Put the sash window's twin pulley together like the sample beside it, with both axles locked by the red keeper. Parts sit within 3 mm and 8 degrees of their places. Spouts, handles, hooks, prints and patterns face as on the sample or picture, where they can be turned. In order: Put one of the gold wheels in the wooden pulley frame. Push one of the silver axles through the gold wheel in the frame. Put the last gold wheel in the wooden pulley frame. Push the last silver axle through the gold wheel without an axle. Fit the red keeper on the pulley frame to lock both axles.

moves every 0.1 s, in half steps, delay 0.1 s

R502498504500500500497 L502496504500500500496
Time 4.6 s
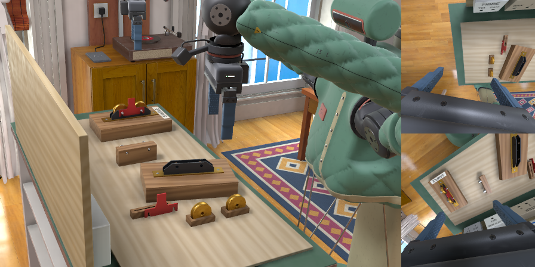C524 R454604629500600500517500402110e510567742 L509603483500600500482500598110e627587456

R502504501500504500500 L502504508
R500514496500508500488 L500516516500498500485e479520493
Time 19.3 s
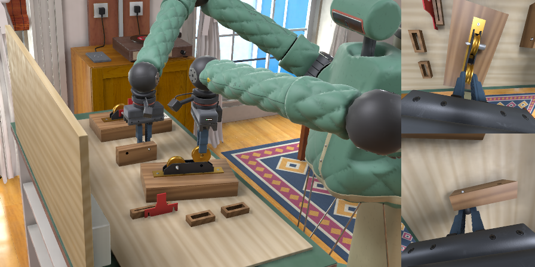C524 R461678612500600500410500455014e498577724 L504659568499600501479499598013e581589468

L502528501e485512503
L502518501e489508503
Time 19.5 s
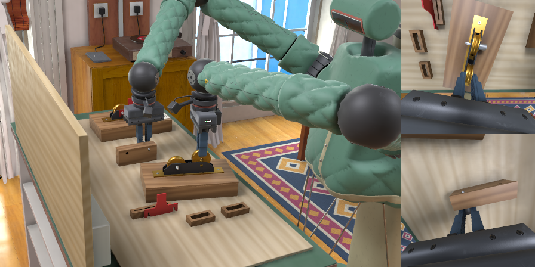C524 R461678612500600500410500455014e498577724 L504662568500600498479502598013e579589469

Le489504503
L502498504
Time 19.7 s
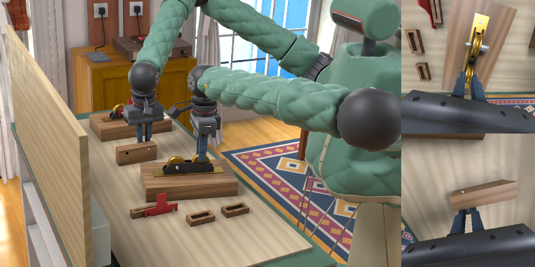C524 R461678612500600500410500455014e498577724 L504665568500600499479501598013e578589469

hold
hold
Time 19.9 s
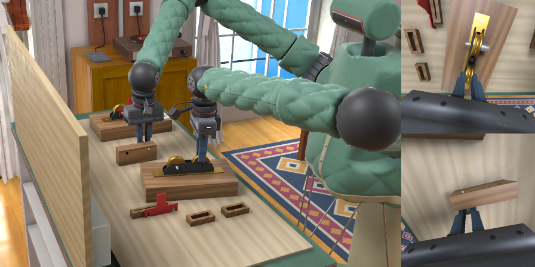C524 R461678612500600500410500455014e498577724 L504665568500600499479501598013e578589469

R498498512 L502496501500500500527
R492498523
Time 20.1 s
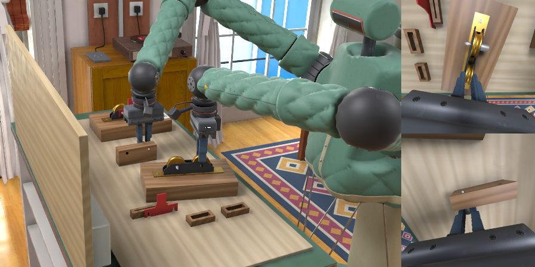C524 R461678612500600500410500455014e498577724 L504665568500600499479501598013e578589469

R485498535
R482498540 L502494504
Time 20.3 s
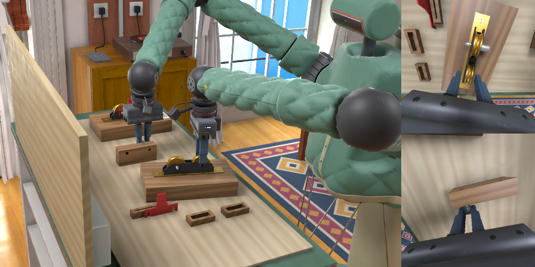C524 R460678614500600500410500455014e499577726 L504665568500600499479501598040e578589469

R484498537 L502482504
R490494526e499506506 L498466499
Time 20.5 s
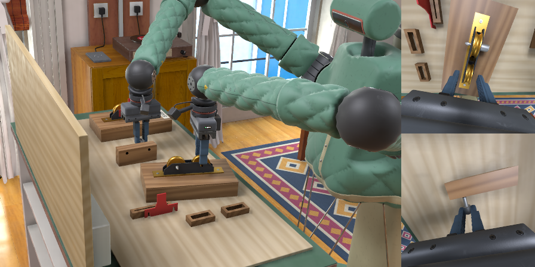C524 R458678618500600500410500455014e499578730 L504665568500600499479501598040e578589469

R496482516 L484458475503494495500
R502466504 L470460448505490487497
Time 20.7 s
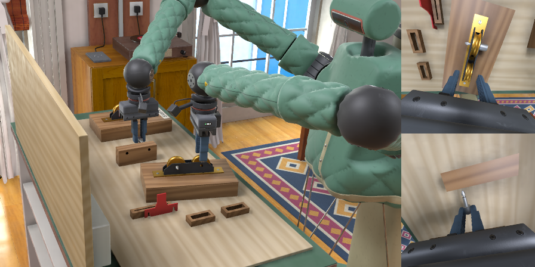C524 R456678621500600500410500456014e499578732 L503662568500600499479501598040e579588469

R518454489502504501500 L457476430506488481500e497516494
R535448479502506501500 L449490420507484479500e490520497
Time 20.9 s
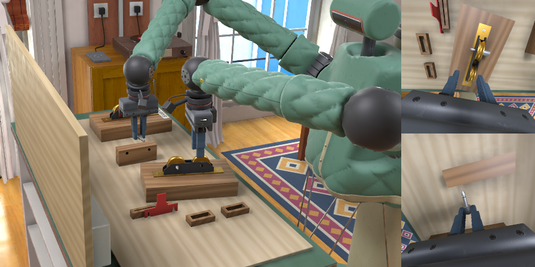C524 R456675622500600500410500455014e500577733 L500657562505600501476500597038e581589468

R558466462500510500500 L446496417507484479500e483526497
R578488448500512500500 L446498417507484479497e477524501
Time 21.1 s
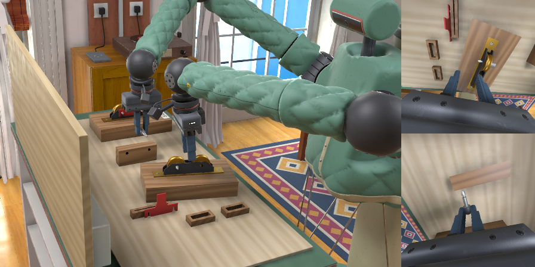C524 R460670619500600501409500458014e502573731 L494656553513599505470499595037e581591467

R586498441500514500500 L448504418506484481500e471520507
R584498442500514500500 L453512425505486482500e468522507
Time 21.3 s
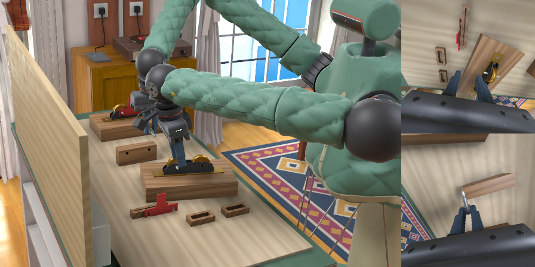C524 R468668613499600501408500462014e503569727 L488656544521597509464499593034e580594466

R584498442500514500500 L465532448503490486500e466526508
R586498441500514500500 L480550470502494492500e469526506
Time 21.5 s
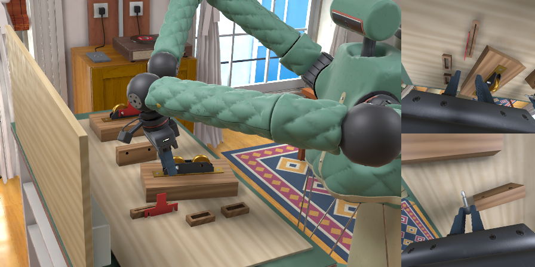C524 R477669606499600501406500467014e504566721 L483658535527595513459499591034e578596466

R583500443500514500500 L494544490
R578498443500512500500 L500526500
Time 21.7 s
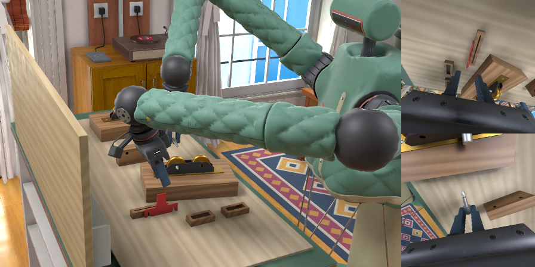C524 R486669600499600502404500472014e506563714 L480664531531594515457500590034e576598466

R562502443500508500500e499494424 L502512504
R540504447500506500500e497502429
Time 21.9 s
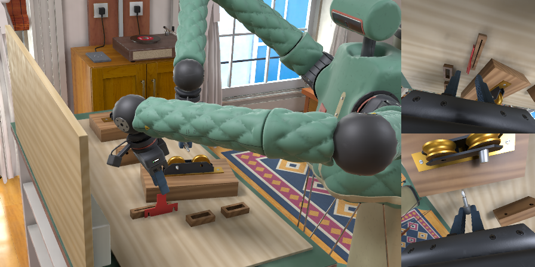C524 R495669593499600502403500477014e507560707 L480667531530594515457500590034e576600466

R522504457e491512447
R512502475e490516465
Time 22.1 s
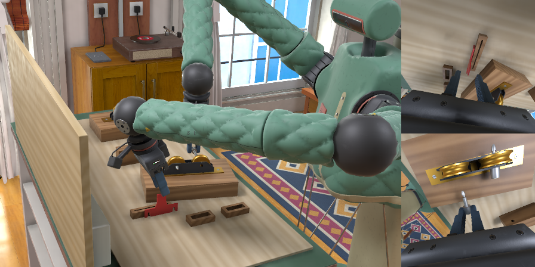C524 R499670587499600502402499479014e507559699 L480668531530594515457500590034e576600466

R505498491e490514481
Re490512490
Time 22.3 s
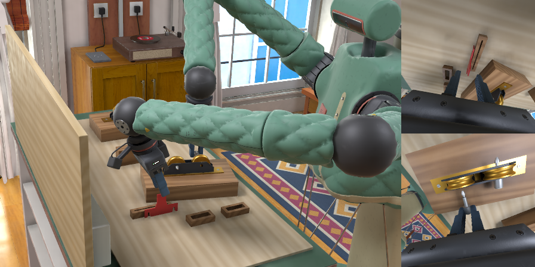C524 R500671583499600502402500480014e507559696 L480668531530594515457500590034e576600466

R501496503
hold
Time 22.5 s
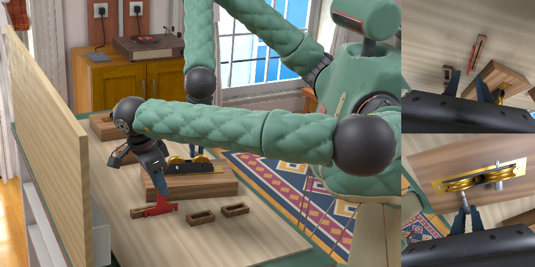C524 R501670583499600502402500480014e507559696 L480668531530594515457500590034e576600466

hold
hold
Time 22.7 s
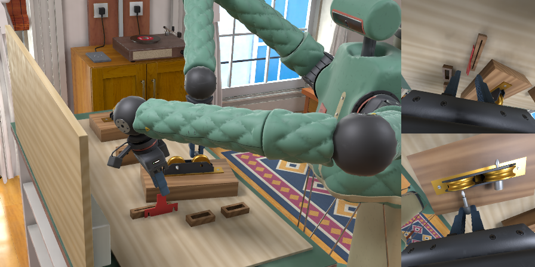C524 R501670583499600502402500480014e507559696 L480668531530594515457500590034e576600466

R501496498 L501512503
R502496492498498499500 L501526503498498499500
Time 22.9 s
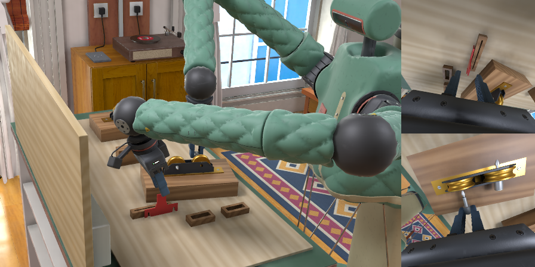C524 R500670583499600502402500479014e507559696 L480668531530594515457500590034e576600466

R505498487 L501530503
R506498485500500500500 L501524503500500500465
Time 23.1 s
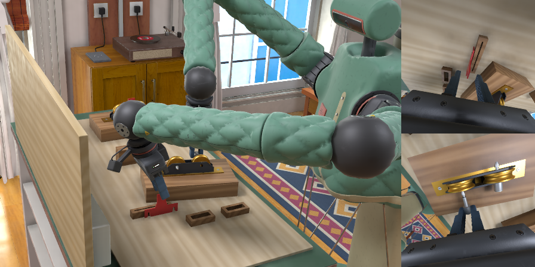C524 R500670582500600502402500479014e507560695 L480671531530594515456500590034e575601466

R507496483 L502512504
R507496479 L503500502
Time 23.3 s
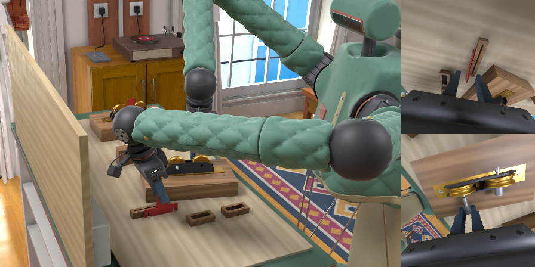C524 R501671580500600502402500479014e507560693 L480674531531594515456500590034e574603466

R506496478
R506496481
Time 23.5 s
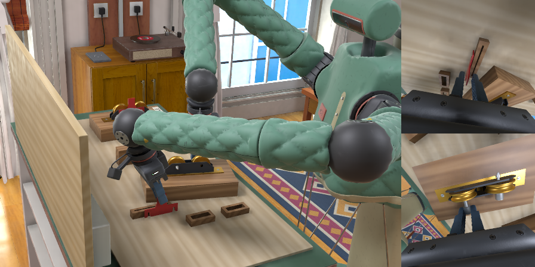C524 R502671578500600502402500479014e507560691 L480675531531594515456500590007e574603466

R505496487e496510475
R503496490
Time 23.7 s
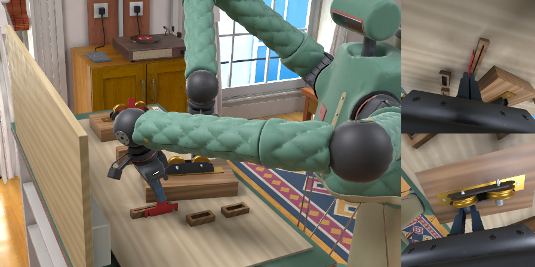C524 R502670575500600502402500479014e507560689 L480675531531594515456500590001e574603466

hold
hold
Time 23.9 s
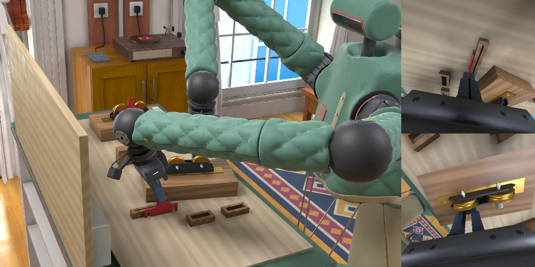C524 R502670574500600502402500479014e507560687 L480675531531594515456500590001e574603466

hold
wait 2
R503496499500500500528
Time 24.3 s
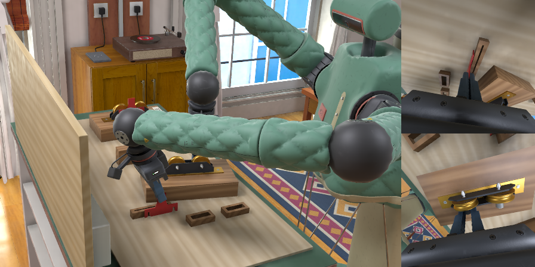C524 R502670574500600502402500479014e507560687 L480675531531594515456500590001e574603466

hold
hold
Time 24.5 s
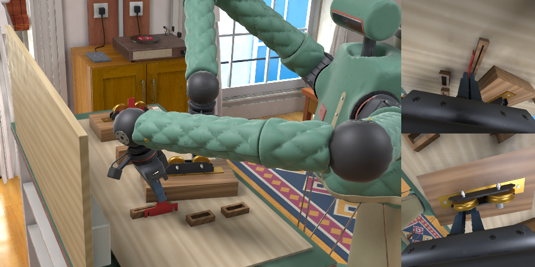C524 R502670574500600503402500479015e507560687 L480675531531594515456500590001e575603466

R501498503
L501488503
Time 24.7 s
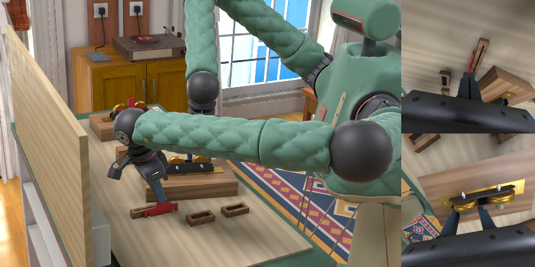C524 R502670573500600503402500479042e507560687 L480675531531594515456500590001e575603465

L501472503
R500490509 L501446503e491482511
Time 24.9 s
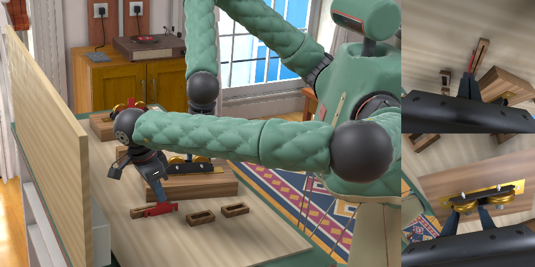C524 R502671573500600502402500479042e507560687 L480674531531594515456500590001e575603466

R499480518 L502418504e496474511
R495470541497500501540 L507402516500502500500e497468514
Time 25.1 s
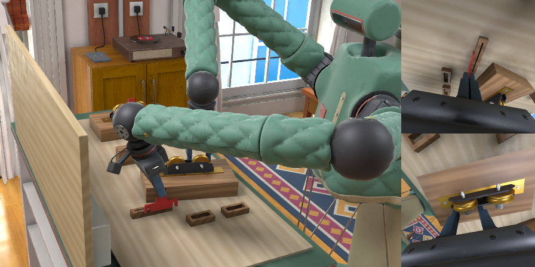C524 R502670574500600502402500479042e507560687 L480670531531594515456500590001e575601466

R489466568497500501540 L518410533500506500500e493470517
R483468591500500500540 L529430558500512500500e487474518
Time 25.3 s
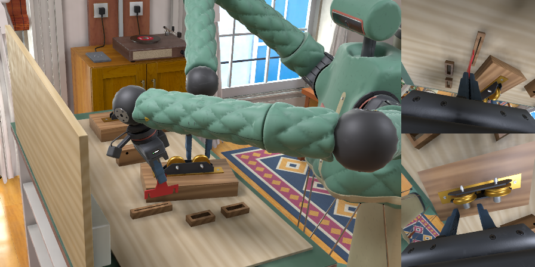C524 R501667578499600502402500479048e508558692 L480659532531594515457500590001e576596467

R481478599501500498540 L542464579500516500500e481482517
R481482599 L548484589498520499500e475486520
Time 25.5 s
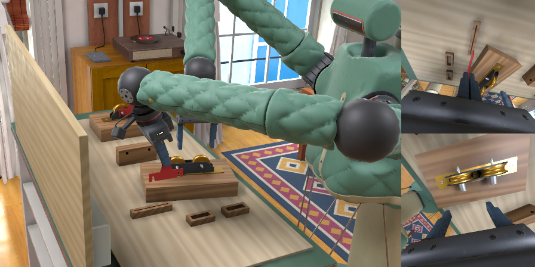C524 R499664588499600501402500479088e509557703 L483651538531594513461500592001e576593469

R481484599 L549492592501520498500e470486524
R482484596502500501500 L546498586501518498500
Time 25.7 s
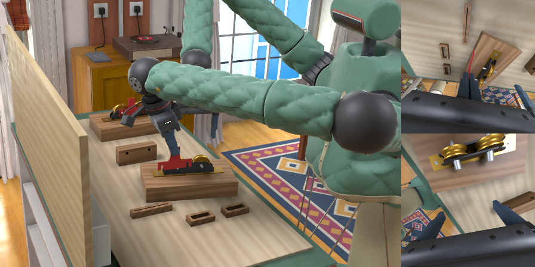C524 R497662598500600501402500479110e510557714 L488650547532594510468501595001e575590470

R486486582 L537506572500516500500
R490488563e505510551 L526518547500510500500
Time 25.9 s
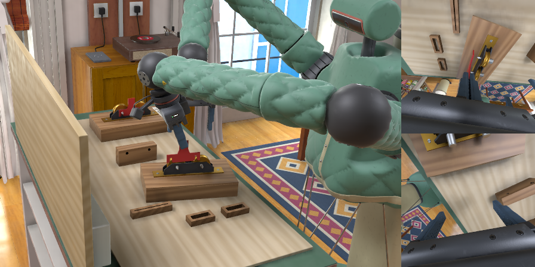C524 R495661609500600501402500479110e512557724 L493650557533594508474501597001e573588472

R492492542e503508531 L513522521
R495494520e498508512 L504516505
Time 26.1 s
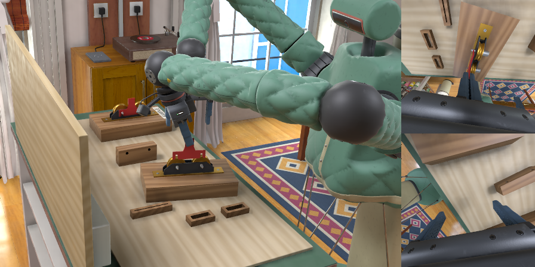C524 R493660616500600502402500479110e513557731 L496652563533594506479501598001e571588474

L502506501
R502496504
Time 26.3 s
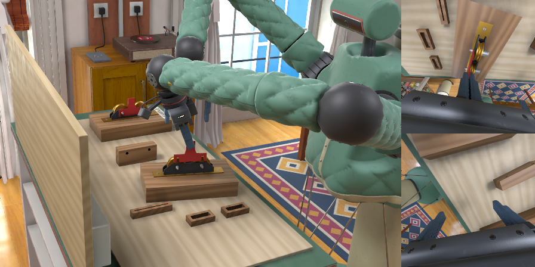C524 R493659619500600502402500479110e514558733 L496654563533594507479501598001e570589474

hold
hold
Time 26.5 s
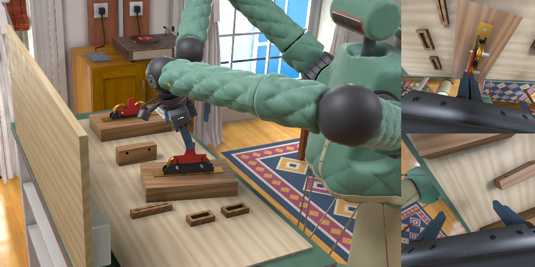C524 R493659619500600502402500479110e514557734 L496654563533594507479501598001e570589474

R501498503 L501500503502502501500
L501506503
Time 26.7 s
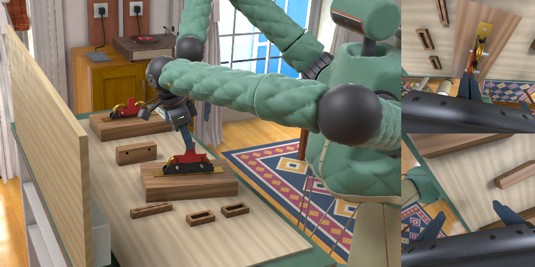C524 R493659619500600502402500479110e514557734 L496654563533594507479501598001e570589474

L501506503
L502504505
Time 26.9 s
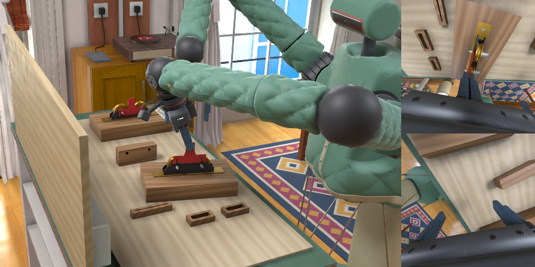C524 R493659619500600502402500479110e514557734 L496655563533594507480500598001e570590473

L502506505
L502508504
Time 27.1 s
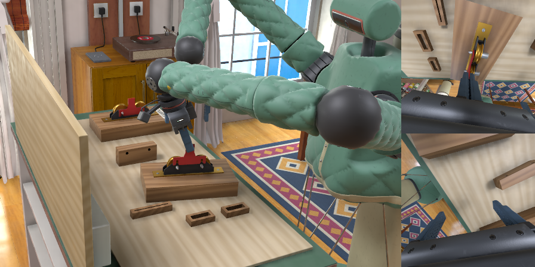C524 R493659619500600502402500479110e514557734 L496656563533594507479500598001e570590473

L501510503
L502514501
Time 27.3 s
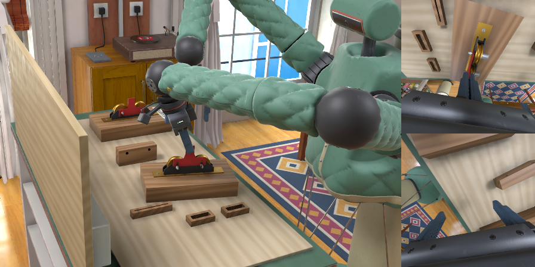C524 R493659619500600502402500479110e514557734 L496657563533594507479500598001e569591473

L502514501
L502508501
